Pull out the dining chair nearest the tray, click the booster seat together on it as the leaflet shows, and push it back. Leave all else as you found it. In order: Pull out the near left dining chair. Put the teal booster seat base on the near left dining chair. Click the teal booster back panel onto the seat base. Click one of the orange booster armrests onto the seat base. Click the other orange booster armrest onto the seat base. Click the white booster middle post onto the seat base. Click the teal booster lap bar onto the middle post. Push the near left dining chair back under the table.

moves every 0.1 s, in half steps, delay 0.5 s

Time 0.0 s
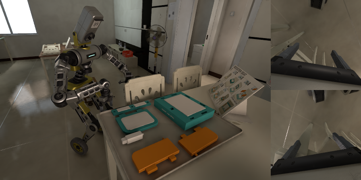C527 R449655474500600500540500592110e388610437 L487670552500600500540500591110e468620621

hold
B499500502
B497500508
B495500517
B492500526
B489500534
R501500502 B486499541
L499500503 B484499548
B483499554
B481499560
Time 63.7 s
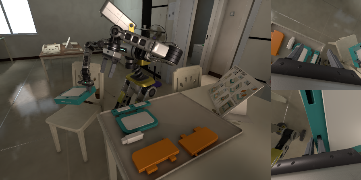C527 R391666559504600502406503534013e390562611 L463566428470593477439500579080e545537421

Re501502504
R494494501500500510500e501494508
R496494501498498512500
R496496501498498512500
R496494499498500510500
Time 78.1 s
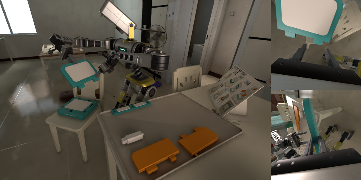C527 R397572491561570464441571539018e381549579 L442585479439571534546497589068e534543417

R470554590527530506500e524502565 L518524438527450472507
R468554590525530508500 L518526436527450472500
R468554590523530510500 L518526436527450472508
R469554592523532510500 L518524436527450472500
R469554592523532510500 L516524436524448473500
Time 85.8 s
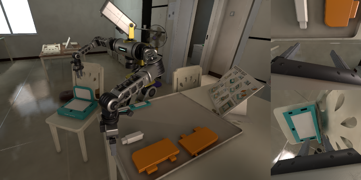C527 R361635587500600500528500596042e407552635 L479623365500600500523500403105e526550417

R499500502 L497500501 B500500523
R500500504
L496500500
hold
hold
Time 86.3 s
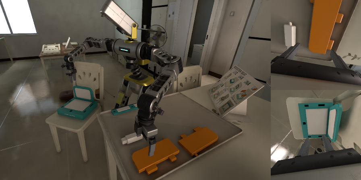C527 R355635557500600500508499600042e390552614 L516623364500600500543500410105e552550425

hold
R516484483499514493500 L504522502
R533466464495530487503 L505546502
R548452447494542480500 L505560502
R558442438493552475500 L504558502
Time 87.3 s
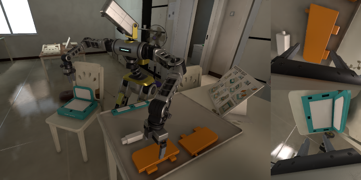C527 R361628545509600497524501597045e387552609 L524632366500600500546500411105e555554427

L500504500498500499460
L500504500500500500490
L500504500500500500490
L500504500500500500490
hold
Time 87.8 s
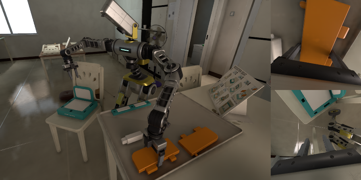C527 R375614530525596484563497578048e385552606 L524643366500600500546500411091e551560426

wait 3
R509492489500508496500 L500482500
R519482478500516491500 L500458500
R526470470501522487500 L501430498e523458503
R531464464502528481500 L498414504e523452502
R536460457503532477500 L480412522502498501500e530456507
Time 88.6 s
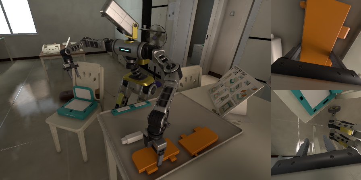C527 R375613529526595483564496576048e385552606 L524643366500600501546500411091e551560426

R540458454504534476500 L460420541505494504500e528462510
R540456454502534475500 L442438557508492508500e521470507
R540456454503534473500 L432454570509490509500e518480508
R538454453505532474500 L425462576509490510500e513484506
R537454455505532474500 L423464575509490510500e502486501
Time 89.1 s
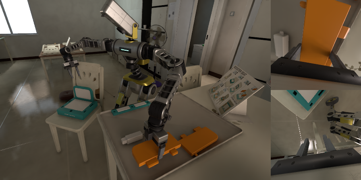C527 R381608523532592479575489565048e383552604 L523630366500600500546500411091e556553427

R534450458505532474500 L423464575511490509500e496484500
R529448460508532473500 L422466577511490509500
R522444464508530471500 L425466576510490511500
R518440469508528471500 L423466575510490511500
R514436473511528470500e494486484 L423464575509490509500e488498497
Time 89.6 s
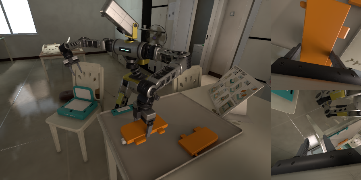C527 R392596510545584470587467538048e380551598 L508614382493600505553508415091e562545429

R511434474512528468500 L423464575509490509500e472480494
R510432476512526468500 L426466574511492509500
R507432479512524468500 L426464574511492509500
R507432479512524468500 L426464574512490507500
R510434476511524470500 L425464576512490507500
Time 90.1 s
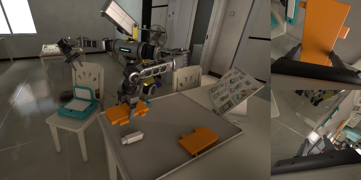C527 R399581500555574461582443509048e378550592 L487604402483598513559521422091e560542428

R519446467511524470500 L425464576511490509500e453480497
R531462459509522474500 L426464574509490509500e452478499
R542494459505514483500 L426464574511492509500e445480500
R547520462 L424464574511492509500e445482502
R544530465 L426464572512492507500e441482505
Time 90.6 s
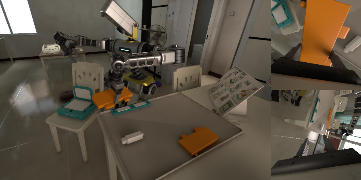C527 R402562494565561454560422483048e377547588 L466594423474595520564532431091e551538427

R540530469500500500500 L430466570512492507500e442484507
R530524476 L442472557508492506500
R522516484e498496484 L460480541507494505500
R512508492 L480488522
hold
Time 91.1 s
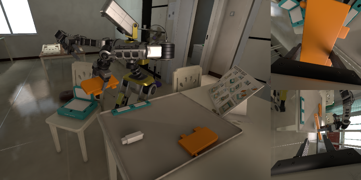C527 R411556483568552448541414469048e375546582 L445585444465590527567544440091e536533426

hold
hold
hold
hold
hold
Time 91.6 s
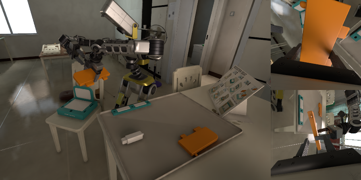C527 R418561478568552448541414469048e374545577 L432579457460586531568551448091e525530428

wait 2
R499504502 L500502500
R499514502e499514502 L500514500e500512500
R500528500e500528500 L500528500e500528500
R501542498e500540500 L500542500e500540500
R500552500e500546500 L500550500e500546500
R500550500e500546500 L500550500e500546500
R498544499e500544500 L500546500e500544500
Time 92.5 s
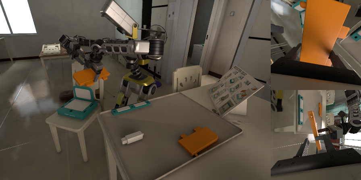C527 R418562478568552448541414469048e374546577 L432579457459586531568551448091e525530428

R500542500e500544500 L500542500e500544500
R500544500e500544500 L500542500e500544500
R500542500e500544500 L500542500e500544500
R500544500e500544500 L500544500e500544500
R500544500e500544500 L500542500e500544500
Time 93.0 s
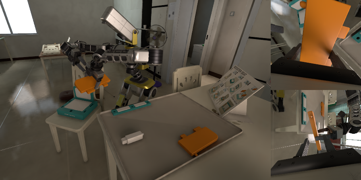C527 R418574478568552448541414469048e374556577 L432592457459586531568551448091e525540428

R500536500e500540500 L500536500e500540500
R500522500e501530498 L500522500e501528503
Le499512502
hold
hold
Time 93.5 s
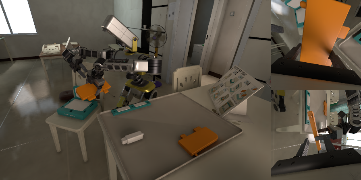C527 R418587478568552448541414469048e374568577 L432604457459586531568551448091e525553428

hold
hold
R515512491
R529522478
R540532469
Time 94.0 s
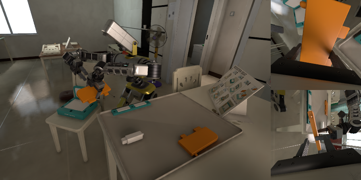C527 R418590478568552448541414469048e374574577 L432607457459586531568551448091e525559428

R542536468500502500500
R542532470
R536526472
R533526475
R533526475
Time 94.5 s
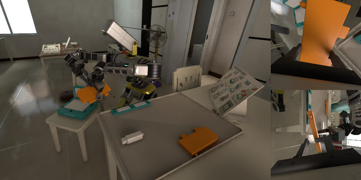C527 R422594475568552448541414469048e374575575 L432608457459586531568551448091e525559428

R530524476
R524520480
R513512490
hold
R500500500
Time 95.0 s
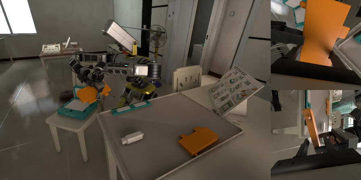C527 R433602467568552448541414469048e373576565 L432608457459586531568551448091e525559428

R500498500500500500460
R500498500500500500460
R500500500500500500464
hold
hold
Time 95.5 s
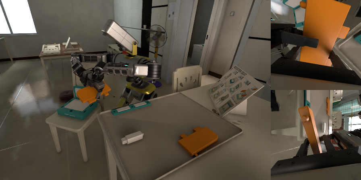C527 R437606464568552448541414469048e374577560 L432608457459586531568551448091e525559428

hold
L499502502500500500518
hold
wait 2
R494510504 L506490496
R486528511 L513474490
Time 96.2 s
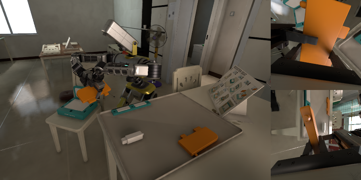C527 R437606464568552448541414468020e374578560 L432607457459586531568551448091e525559428

R473540525507504499500e498510530 L523454482e511494500
R458542536517512497500e498500545 L534442473498500499500e533478504
R442536547527522492500 L547450462496502500500
R430534559537532490500 L559472450494506499500
R423532565543536491500 L567496442491508500500
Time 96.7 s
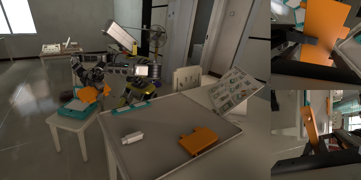C527 R437606464568552448541414468020e374578560 L432607457459586531568551448109e526559428

R421532566546536490500 L570512439487510501500
R420532567546536490500 L570520441487510501497
R420532567546536490500 L568522440487510501500e561516505
R422532568546538490500 L570520441487510501500e560514509
R420530567543540491500 L570520439487510501500e557518510
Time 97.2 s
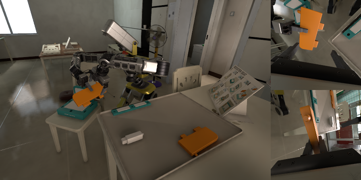C527 R424617475562559448530421446020e374579573 L443595448460587529567550445109e537556428

R420530567540542494500 L569522438487510499500
R420532567537544495500 L568522440487510499500
R418532567535548496500 L568520440487510501500
R418530567534548497500 L571520439487510501500
R420530567535548500500 L570522441487510499500
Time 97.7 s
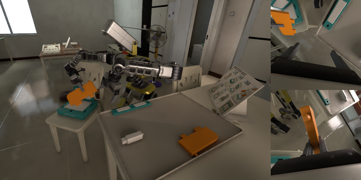C527 R402625493552574457498451413020e377578589 L462599432461589522561543433106e554561429

R420530567535548500500 L568522440487510499500
R420530567533550499500 L569522438487508499500
R420528567533550499500 L570520441487510499500
R420528567530550500500 L570520441486510498500e526506516
R420528567526552505500 L568520440486510498500
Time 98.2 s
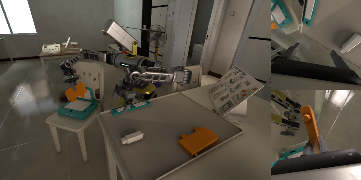C527 R380634512539585465457483411020e381579599 L481605415462591515553535423106e568568432

R419530569523554508500 L569520438487510499500
R420528567520554509500 L571522439487510499500
R420528567520554509500 L568520440486510498500
R420528567519554511500 L568520440486510496500
R418528567519554511500e491496485 L569520438488510497500
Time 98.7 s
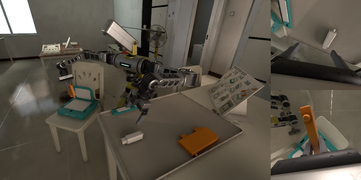C527 R358642530526594478420508440020e383580602 L501611399464593507546524414106e577572437

R421530566519554511500e486494476 L570520439487510499500e501496503
R430544559516548509500e483500469 L569522443487510499500e496504498
R447566546512536507500 L564520443486510496500e493508495
R466584527509522504500 L555516450488508497500e492504494
R487594510504510502500 L541510461492506499500
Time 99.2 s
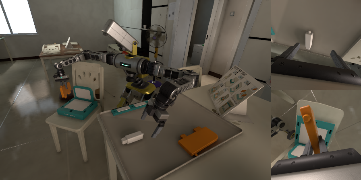C527 R336650549510599487401508490020e383581603 L519617382466594499537513408106e581575440

R497588501 L526508476495504498500
R500568500 L510504491
R501542498 L503500499
R501518498
hold
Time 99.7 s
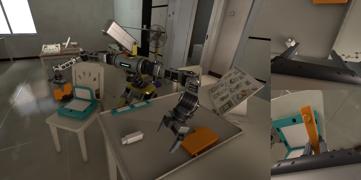C527 R320665563501600499404501529020e379582594 L537622367467594492528502404106e580575439

hold
hold
hold
R502498501
hold
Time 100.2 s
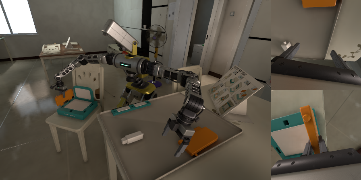C527 R319681564500600499405500530020e377589586 L541623364468594491526499404106e579575438

R500498500
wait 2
R501506498502500501500
R500516500
R500520500
R498520499
R500522500
R500524500
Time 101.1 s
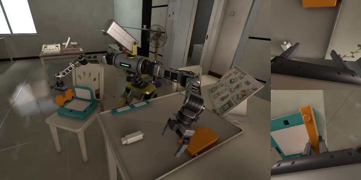C527 R319681564500600499405500530020e377588587 L541623364468594490526499404106e579575438

R500524500
R500526500
R500526500
R500526500
R502522501
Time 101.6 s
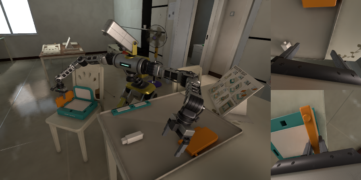C527 R319686563500600500405500530020e376592584 L541623364468594490527499404106e579575438

R502520501 L497500501500500500500
R502510501
R502500501
R502498501
hold
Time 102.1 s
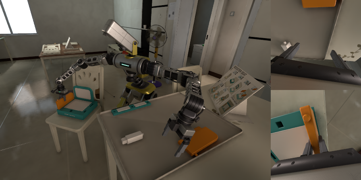C527 R319691563500600500405500530020e376596580 L541623364467594490526499404106e579575438

hold
R502498501500498500523
hold
hold
R498498499500500500500 L500500500
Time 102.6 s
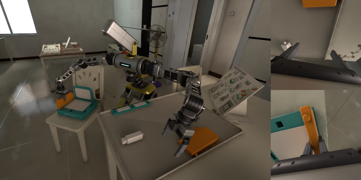C527 R319691563500600500405500530020e376596581 L541623364468594490527499404106e579576438

R498496499
R501474498
R500446500e499458528
R499422502e501448538
R500408500
R504400495500498500500
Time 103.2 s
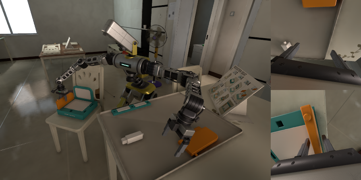C527 R319691564500600500404500529043e376595581 L541623364467594490526499404106e579575438

R512398488499490497500
R527408473496474494500
R546422455492458492503
R559436441490446489500
R566448435490440487500
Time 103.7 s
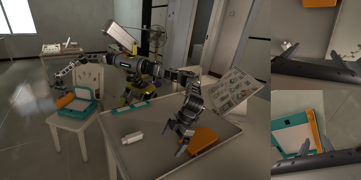C527 R319675563500600500404500529043e377585589 L541623364467594490526499404106e579575438

R568454434490438489500
R568454434488436488500
R568452436489438486500
R568452436488438488500e492486479
R568452436485438489500e491484476
